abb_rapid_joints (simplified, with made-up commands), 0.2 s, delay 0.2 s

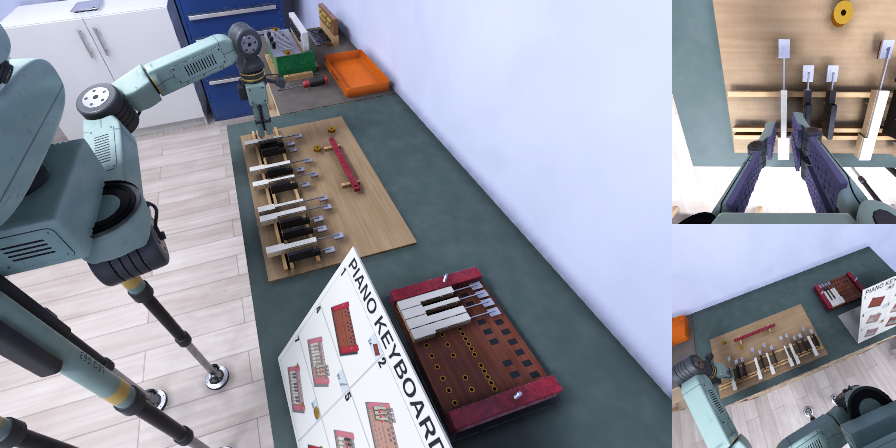R joints -101 105 81 86 76 100 13, 530 458 79, 0 0 -100, 0 -100 0, 19. Torso joints 590. Base. Camera 497 -503 641, 16 66 -73, 96 -28 -4
MoveAbsJ [-101.2,104.7,80.9,86.2,75.7,99.7,12.7], v10, fine, tool0;
g_MoveTo 19.1;
Set_torso [589.9];
Set_base [0.0,0.0,0.0];

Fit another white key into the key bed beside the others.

MoveAbsJ [-101.5,103.9,81.5,87.2,76.4,98.8,12.3], v20, fine, tool0;
Set_base [0.0,0.1,0.0];
